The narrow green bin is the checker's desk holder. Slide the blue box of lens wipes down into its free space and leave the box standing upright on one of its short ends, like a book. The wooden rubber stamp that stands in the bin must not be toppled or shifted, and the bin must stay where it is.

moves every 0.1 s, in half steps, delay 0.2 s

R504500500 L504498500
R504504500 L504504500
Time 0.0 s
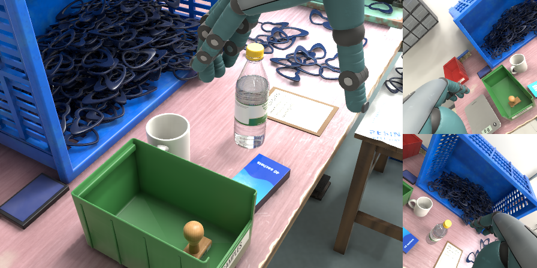C540 R557559420500600500415500553096t515488623i521606624m504606625r487607622l472604602e622532454 L517556331500600500585500447096t515512623i521394624m504394625r487393622l472396602e580541279

R504516500e498518498 L504516500e498516502
R502532502e498536498 L502532500e498532502
R502544502e498544500 L502544502e498542500
R504548500e498544502 L504548502e498546498
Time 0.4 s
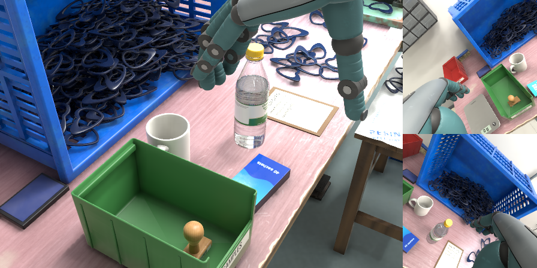C540 R557563420500600500415500553096t515488623i521606624m504606625r487607622l472604602e622536454 L517560331500600500585500447096t515512623i521394624m504394625r487393622l472396602e580545279

R504546500e498544502 L504544500e498546498
R504540500e498542500 L504540500e498542500
R504538502e498540500 L504538500e498538502
R504536502e498540500 L504536500e498536502
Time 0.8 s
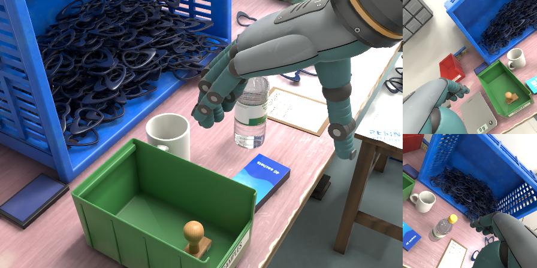C540 R557574420500600500415500553096t515488623i521606624m504606625r487607622l472604602e622546455 L517570331500600500585500447096t515512623i521394624m504394625r487393622l472396602e579555278

R502534500e498538498 L504534502e500534502
R502526500e498534494 L504526502e500528506
R504512500e498520496 Le500514506
L504500500
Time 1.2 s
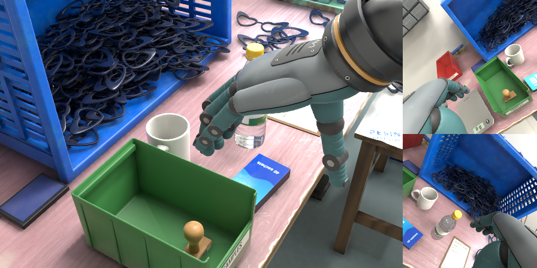C540 R557582420500600500415500553096t515488623i521606624m504606625r487607622l472604602e622554454 L517578331500600500585500447096t515512623i521394624m504394625r487393622l472396602e580563279

hold
hold
hold
hold
Li498500500m500512501r500507501l500501500
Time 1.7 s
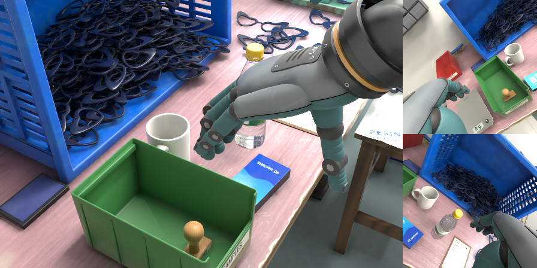C540 R557582420500600500415500553096t515488623i521606624m504606625r487607622l472604602e622555454 L517578331500600500585500447096t515512623i521394624m504394625r487393622l472396602e580563279

Li496500500m500543488r500533498l502518507
Li495500500m501558464r502561474l505549500
Lm502542455r502553453l507562474
Li498500500m502518467r504528453l505542454
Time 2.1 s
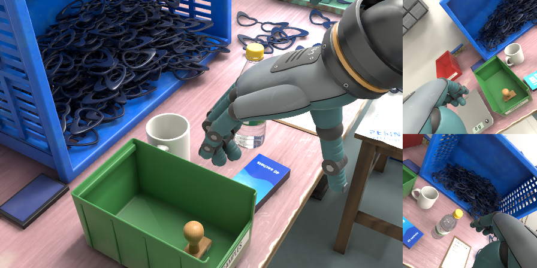C540 R557582420500600500415500553096t515488623i521606624m504606625r487607622l472604602e622555454 L517578331500600500585500447081t515512623i517394624m504439611r486432617l473419609e580563279

Lm501504486r502506474l503515462
Lm500502493r500501492l500499483
Lr500500495l501499494
L504504508t500496501i500504501m500500497l500499496
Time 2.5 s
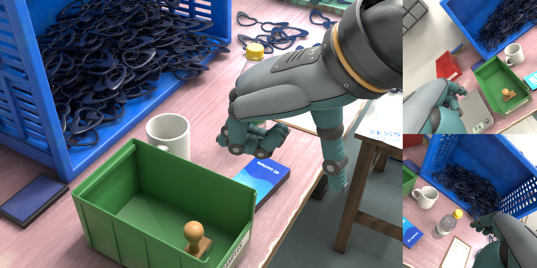C540 R557582420500600500415500553096t515488623i521606624m504606625r487607622l472604602e622555454 L517578331500600500585500447072t515512623i515395624m506456578r490460571l478462564e580563279

L508516526t500492502i500507502m500500498r500500497
L511526544502502500500t500499500i500501500m500500499l500500499
L513536560502502498500t500499500i499500500
L513544572502502498500t500501500i500499500
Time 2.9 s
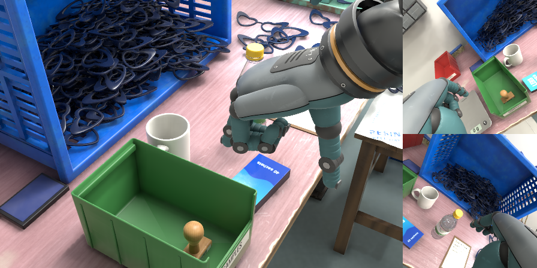C540 R557582420500600500415500553096t515488623i521606624m504606625r487607622l472604602e622555454 L518582337500600501584500446064t515507624i515400625m506457574r490460566l478461559e579563280

L515550578504504498500
L516554580504504498500
L516554582504502498500
L516554582506502498500
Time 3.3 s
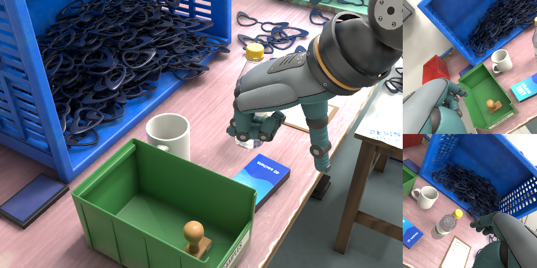C540 R557582420500600500415500553096t515488623i521606624m504606625r487607622l472604602e622555454 L521593354502600502583499444066t515508624i515398625m506457574r490460566l479461560e576559284

L516558580506504498500
L515560578504504498500
L515560578504504498500
L515560578506502498500
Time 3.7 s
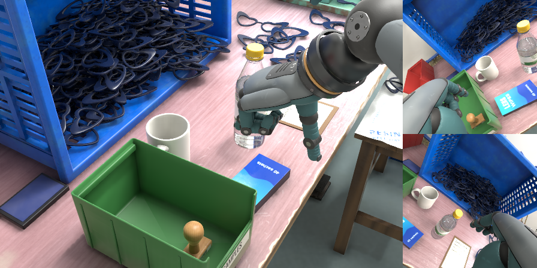C540 R557582420500600500415500553096t515488623i521606624m504606625r487607622l472604602e622555454 L523604369504600505582499443066t515508624i515398625m506457574r490460566l479461560e572554291

L515562576506502498500e453502563
L513566574506504498500e439528557
L511568570506504498500e437538557
L511570568506504498500e437546557
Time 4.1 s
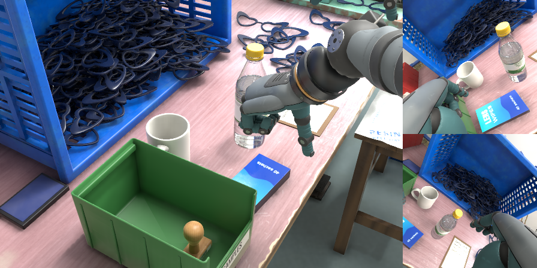C540 R557582420500600500415500553096t515488623i521606624m504606625r487607622l472604602e622555454 L527620389507599508580499440065t515508624i515399625m506457574r490460566l479461560e561552308

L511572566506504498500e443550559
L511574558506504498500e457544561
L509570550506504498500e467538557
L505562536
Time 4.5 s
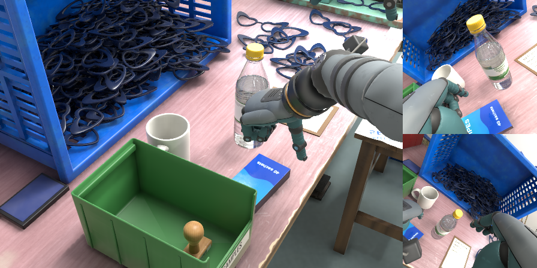C540 R557582420500600500415500553096t515488623i521606624m504606625r487607622l472604602e622555454 L529637403510599511578499437065t515508624i515399625m506457574r490460566l479461560e549561321

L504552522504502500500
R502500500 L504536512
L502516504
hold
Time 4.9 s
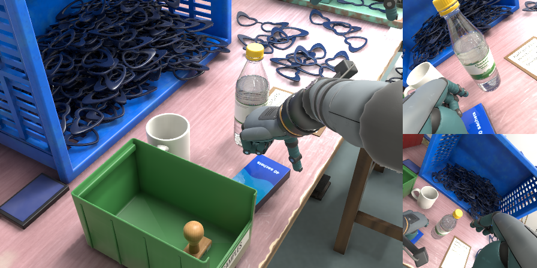C540 R557582420500600500415500553096t515488623i521606624m504606625r487607622l472604602e622555454 L530649409511598513577500436065t515508624i515399625m506457574r490460566l479461560e545568328

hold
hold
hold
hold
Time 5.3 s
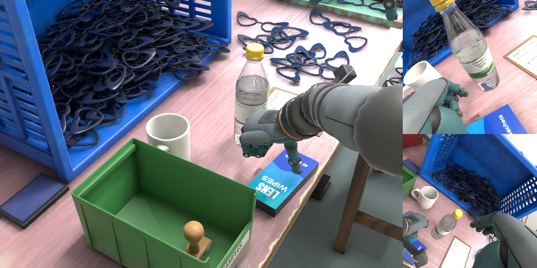C540 R557582420500600500415500553096t515488623i521606624m504606625r487607622l472604602e622555454 L530649409511599513577500436065t515508624i515399625m506457574r490460566l479461560e544568328

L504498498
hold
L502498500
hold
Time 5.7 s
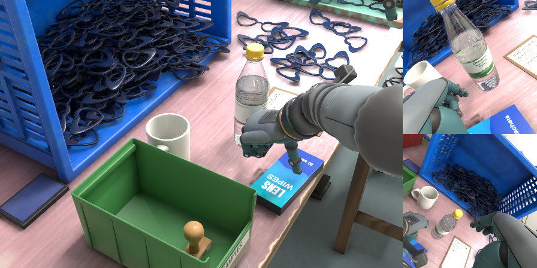C540 R557582420500600500415500553096t515488623i521606624m504606625r487607622l472604602e622555454 L530649409511599513577500436065t515508624i515399625m506457574r490460566l479461560e544568328

hold
L500500480496500502500
L499500460494500506500
L499498444490502510500
L497498436486502512500
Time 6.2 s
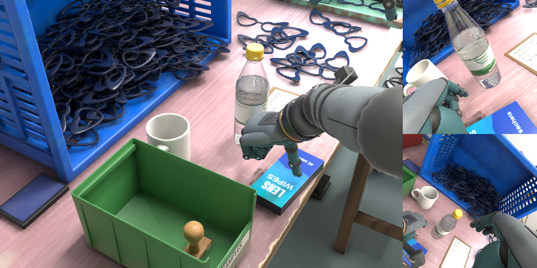C540 R557582420500600500415500553096t515488623i521606624m504606625r487607622l472604602e622555454 L529649405509599511577500436065t515508624i515399625m506457574r490460566l479461560e545568325

L497500448486500512500
L499500466488500510500
L500500484
hold
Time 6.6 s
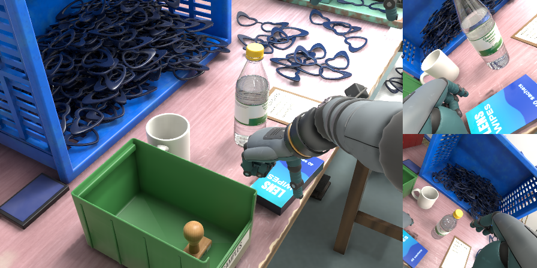C540 R557582420500600500415500553096t515488623i521606624m504606625r487607622l472604602e622555454 L528649394501600502576501436065t515508624i515399625m506457574r490460566l479461560e547566319

hold
hold
L504510500t500495500i500505500
L504522500t500489500i500510500
L504530500t500489500i500511500
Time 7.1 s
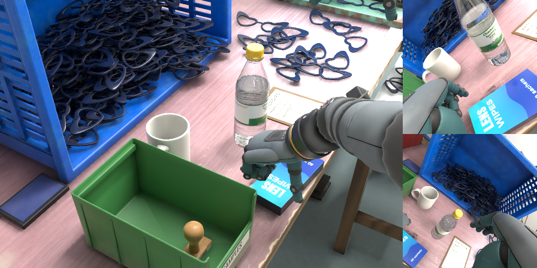C540 R557582420500600500415500553096t515488623i521606624m504606625r487607622l472604602e622555454 L528650392500600501576500435063t515506625i515400626m506457574r490460566l479461560e547566319

L502530500t500490500i500511500
L502524500t500489500i500511500
L502516500t500497500i500503500r500500499
Lt500495500i500504500m500500497r500500497l500500498
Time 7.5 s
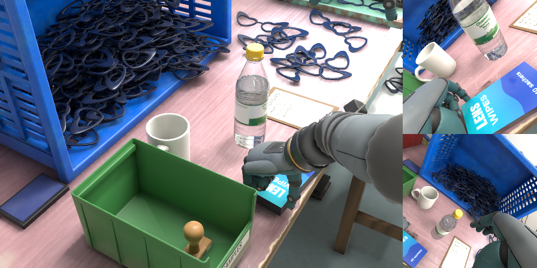C540 R557582420500600500415500553096t515488623i521606624m504606625r487607622l472604602e622555454 L528656393500600501576500435045t515495625i515413625m506457574r490460566l479461560e545570320

Ll501500497
Lt500494500i500506500m501500497r500500497
Lm501500497r500500497l501499497
hold
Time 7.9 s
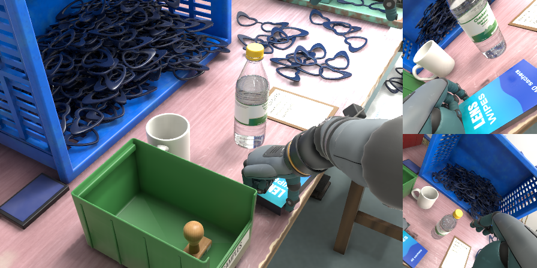C540 R557582420500600500415500553096t515488623i521606624m504606625r487607622l472604602e622555454 L528657393500600501576500435045t515494624i515413625m506457571r490460563l479461557e544571320

Lt500494500m500500497r500499498
Lr500499498l500499498
hold
L502498500
L502488500
L500472502
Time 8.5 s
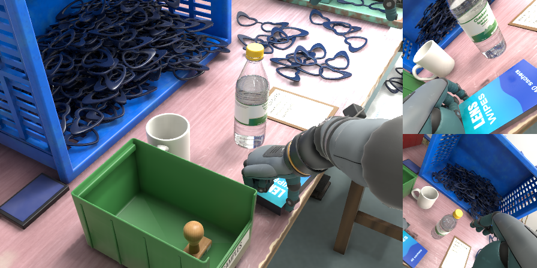C540 R557582420500600500415500553096t515488623i521606624m504606625r487607622l472604602e622555454 L528657393500600501576500435044t515494624i515413625m507457567r490459560l479459553e544571320

L496456504m500499499r499499499
L492444508
L486432512e518468498
L480424516498500502500e512480492
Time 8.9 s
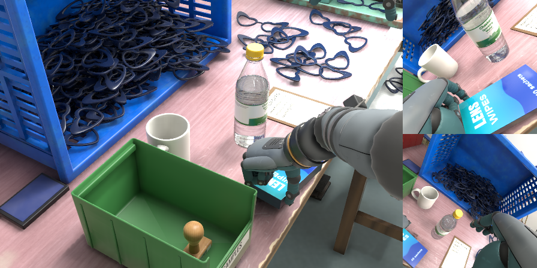C540 R557582420500600500415500553096t515488623i521606624m504606625r487607622l472604602e622555454 L527650393500600501576500436045t515494624i515413625m507456567r490459559l479459553e547565319

L476418516e512480496
L476412518498502502500e514476500
L476404520498506504500e508488500
L478400518496508504500e506490504
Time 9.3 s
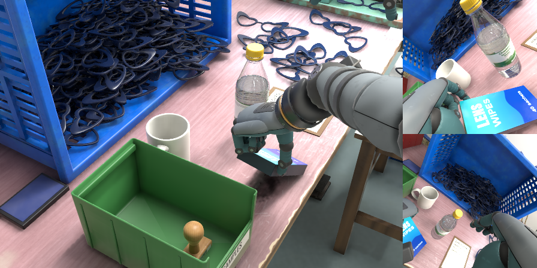C540 R557582420500600500415500553096t515488623i521606624m504606625r487607622l472604602e622555454 L522633396499600500576500435045t515494624i515413625m507456566r490459559l479459553e551559318

L480398510494510506500
L480398502494512508500
L468406485494514508500
L453418469494516510500
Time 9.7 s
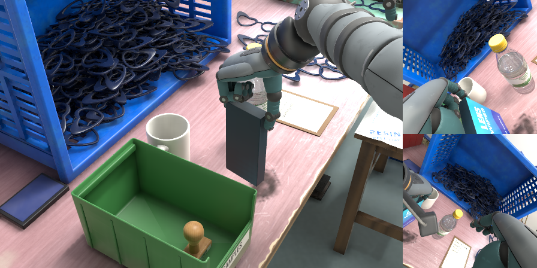C540 R557582420500600500415500553096t515488623i521606624m504606625r487607622l472604602e622555454 L516611399495600496572501430045t515494624i515413625m507456566r490459559l479459553e553556318

L437436457492514510500
L425454451492514510500
L419474446492514510500
L417486442492514510500
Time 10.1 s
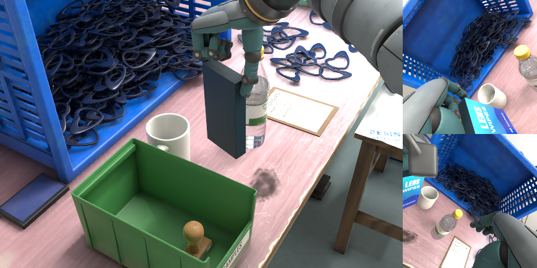C540 R557582420500600500415500553096t515488623i521606624m504606625r487607622l472604602e622555454 L503594392488599492564501423045t515494624i515413625m507456566r490459559l479459553e553556317

L423494447492516510500
L431498451492516510500
L449500463492516512500
L468500477492514512500
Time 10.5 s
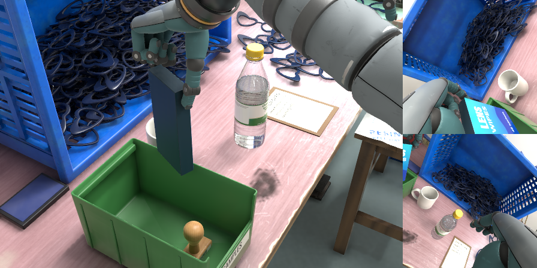C540 R557582420500600500415500553096t515488623i521606624m504606625r487607622l472604602e622555454 L485591379481598488554500416045t515494624i515413625m507456566r490459559l479459553e550561318

L486498490496508508500
hold
hold
hold
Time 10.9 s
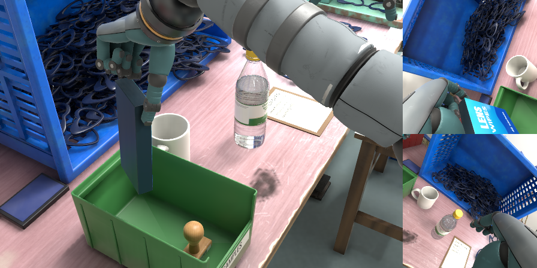C540 R557582420500600500415500553096t515488623i521606624m504606625r487607622l472604602e622555454 L478591375474596486547500412045t515494624i515413625m507456566r490459559l479459553e549562319

hold
hold
L506498502
hold
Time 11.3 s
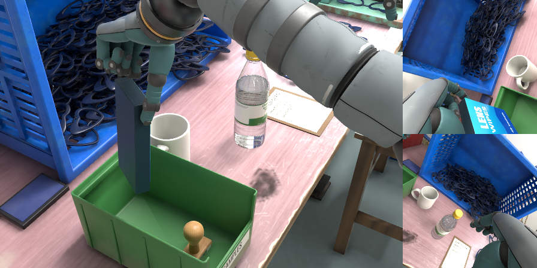C540 R557582420500600500415500553096t515488623i521606624m504606625r487607622l472604602e622555454 L478591375474596486547500412045t515494624i515413625m507456566r490459559l479459553e549562319

hold
hold
L504514500t500490500i501510500
L506532500502500498500t500488500i501512500m500500498r500499498l500500499
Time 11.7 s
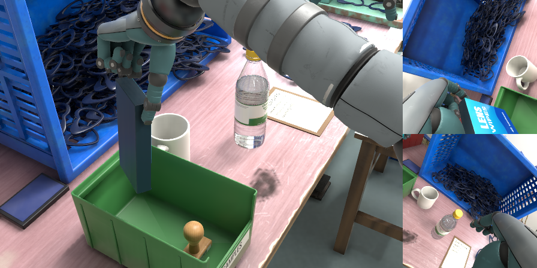C540 R557582420500600500415500553096t515488623i521606624m504606625r487607622l472604602e622555454 L478591375474596486547500412045t515494624i515413625m507456566r490459559l479459553e549562319

L506552500504500494500t500487500l500500498
L504566500506500490500i501512500m500500498r500499498
L504580500506500492500m500500498l500499499
L506584500504500496500
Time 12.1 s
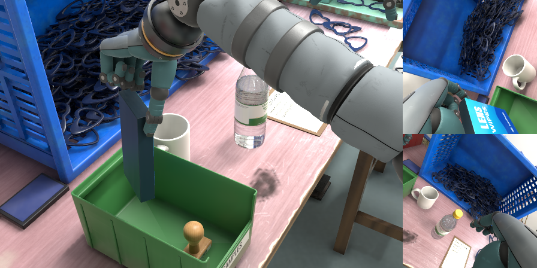C540 R557582420500600500415500553096t515488623i521606624m504606625r487607622l472604602e622555454 L478600375477597488547501412044t515493625i515414625m507456564r490458557l478459552e547567315

L506578500e494518492
L504568500e494512500
L504550500500500500500e494514502
L504536500e494510506
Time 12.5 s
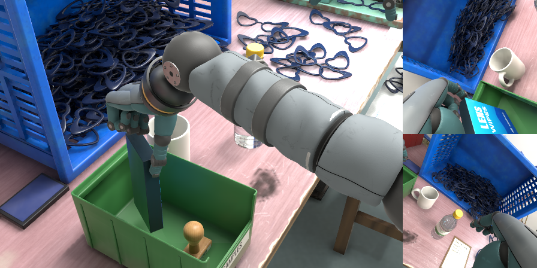C540 R557582420500600500415500553096t515488623i521606624m504606625r487607622l472604602e622555454 L479617375480598491547501412044t515493625i516414626m507456563r490458557l478458551e547571312

L502522500e498500508
L504512502e498498510
hold
hold
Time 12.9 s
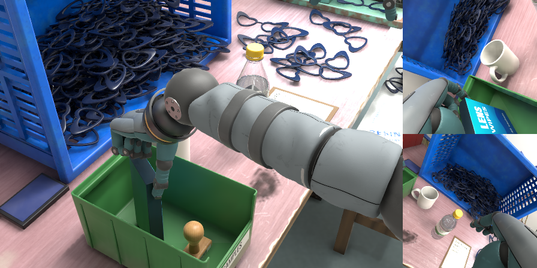C540 R557582420500600500415500553096t515488623i521606624m504606625r487607622l472604602e622555454 L478626375480598491547501412044t514493625i516414626m507456563r490458557l478458551e546572312

Lt502488500m500499500r500499499
hold
Lt502491500i500509500
L504502500t500497500i500503500m500501500
Lt499500500i500499500r500501501
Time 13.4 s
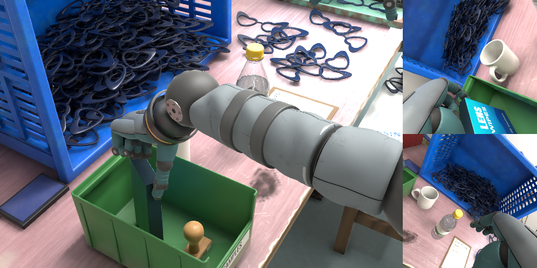C540 R557582420500600500415500553096t515488623i521606624m504606625r487607622l472604602e622555454 L478626375480598491547502412044t514494625i516414626m507455563r490457556l478458551e546572313

L504500500t499501500i500498500
L504498500t500501500i500498500
L504494500t500502500i500498500
L504490500t501506500i501494500m500500502r500500501l500501501
